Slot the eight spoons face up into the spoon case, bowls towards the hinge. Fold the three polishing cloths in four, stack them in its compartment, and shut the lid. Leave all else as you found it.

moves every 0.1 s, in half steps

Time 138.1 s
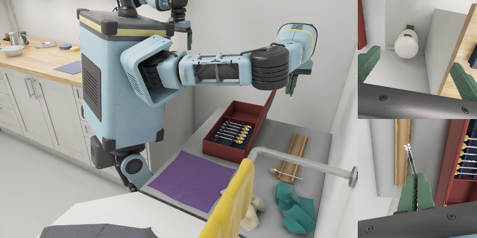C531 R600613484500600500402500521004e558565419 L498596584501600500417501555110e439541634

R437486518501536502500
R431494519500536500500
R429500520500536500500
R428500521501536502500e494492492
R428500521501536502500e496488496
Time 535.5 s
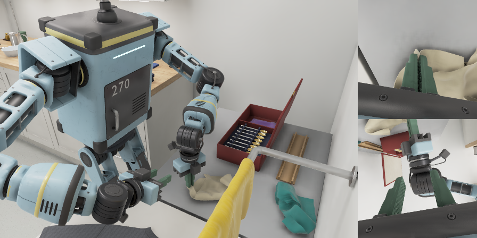C531 R485640403548534581414500551040e388590362 L507684437500600500582500557002e530611508

L503464505500504500500e514476502
L503462505500506500500
L506462504500506500500
L507460505501506502500
L508458507501508502500
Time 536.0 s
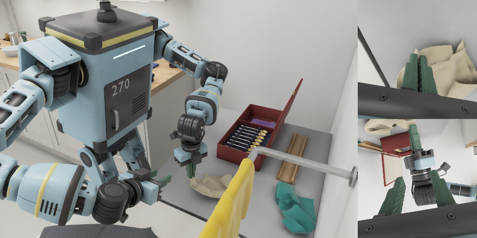C531 R485640403548534581414500551040e388590362 L508673438500600500585500552002e534605509

L510456506500510500500
L511454508502512499500
L513452509502512499500
L513450509500514500500
R501500502 L514450511500514500500e517466512
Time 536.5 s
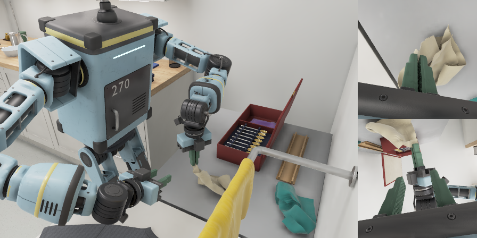C531 R485640403548534581414500551040e388590362 L511660440500600500591500542002e538598512

R502500504 L515448513501514502500e515464513
R503500505 L516448510501516502500
R506500508e501510502 L518448509500516500500
R508500512502500499500 L517450512500516500500
R508500512 L517448512500516500500
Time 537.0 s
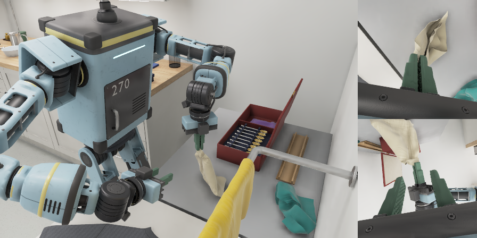C531 R486640404548534581414500551040e388592362 L515647443500600500595500530002e542589516

R511498513 L516448510500514500500
R514498515 L513448509500514500500
R513498516502500499500 L513452509502514499500
R513498516e507514501 L515452508500514500500
R512500514e505514502 L515452508500514500500
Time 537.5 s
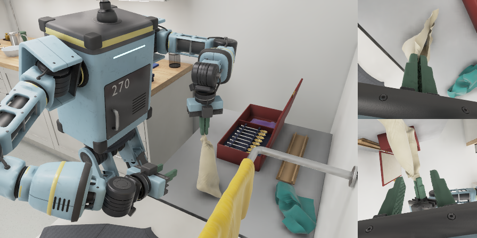C531 R490639409548533581414500551040e391594362 L520631446500600500599500515002e544582519

R513500516e508514503 L513452507501512502500
R514496515501500497500 L512454505500512500500
R512500514 L512456505500512500500
R512500514 L513456507500512500500
R513498516e508514503 L513456507500512500500
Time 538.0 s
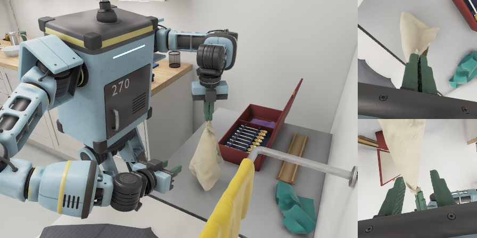C531 R493639412548532581414500551040e393597363 L523620448500600500600500505002e545575521

R512500514502500499500e506518504 L512456505500512500500
R511500513e508516503 L512454505500510500500
R509498509 L513454504502510499500e500468504
R506498508 L513454504500512500500e497456508
R504498507 L512456505500512500500e496452511
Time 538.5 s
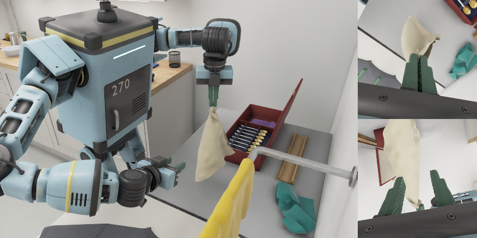C531 R496639416549531582414500551040e395600363 L527606450500600500600500492002e545567523

R503500505 L513456507500510500500e497460508
L512462505500510500500e498474505
L509464504500510500500e496472504
L506468504500508500500e494468505
L506478504500506500500e496474504
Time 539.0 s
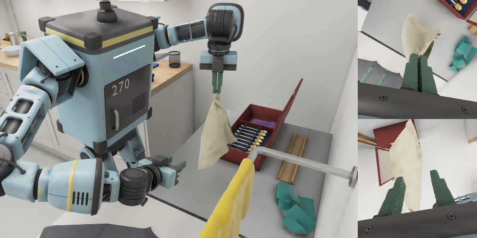C531 R496639417549531582414500551040e396600363 L529596451500600500599500484002e544557525

L505486502e497484504
L504488500500502500500
hold
hold
hold
